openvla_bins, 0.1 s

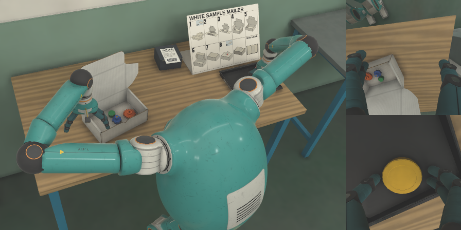R 450 -170 1953, -9 66 74, 99 16 -1, 86, tips 0 -52 145, 12 52 146, -12 52 146. L -317 42 1398, -9 67 74, -96 13 -23, 126, tips 0 76 146, 12 -74 147, -12 -74 147. Base. Camera 2123, 10 -66 -75

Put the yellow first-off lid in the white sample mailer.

128 128 128 128 128 128 134 128 128 128 128 126 128 128 126 128 128 128 128 128 128 128 255 128 128 128 128 128 128 128 128 128 128 128 128
